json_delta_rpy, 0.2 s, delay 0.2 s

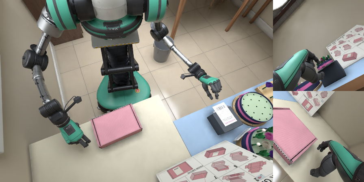R 551 -227 843, 0 0 -100, 88 48 0, 73, tips 15 3 125, 24 90 125, 6 90 126, -10 40 66, -21 39 59. L 463 497 843, 91 20 -36, -35 -7 -93, 18, tips 15 -22 124, 16 -67 125, 6 -44 74, -10 -40 66, -22 -40 59. Base. Camera 715 7 1605, -43 8 -90, 17 99 1

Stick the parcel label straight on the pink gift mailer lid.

{"right": {"grip": 0.75}, "left": {"grip": 0.17, "thumb": {"thumb_x": 0.1, "thumb_y": 6.3, "thumb_z": 1.9}, "index": {"index_x": -0.9, "index_y": -8.8, "index_z": 1.9}, "middle": {"middle_x": 0.0, "middle_y": -0.8, "middle_z": 1.1}, "ring": {"ring_x": 0.9, "ring_y": 0.1, "ring_z": 1.0}, "little": {"little_x": 0.7, "little_y": 1.0, "little_z": 0.3}}}
